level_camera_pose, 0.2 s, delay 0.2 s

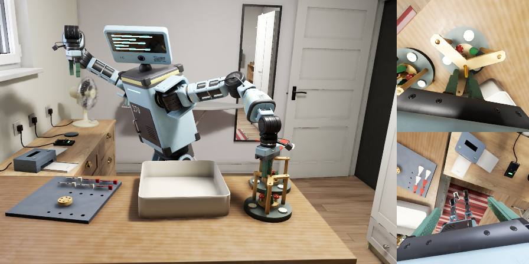R -642 176 1707, 0 100 0, -58 0 82, 110. L 297 508 1231, 2 100 -2, -71 1 -71, 21. Base. Camera 666, 1 27 96, 100 -3 0
R339544677500600500442500582110 L574627558502600498429501429021 B500500500

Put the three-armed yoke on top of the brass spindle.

R340544676500600500442500582110 L573630558501600499429500429000
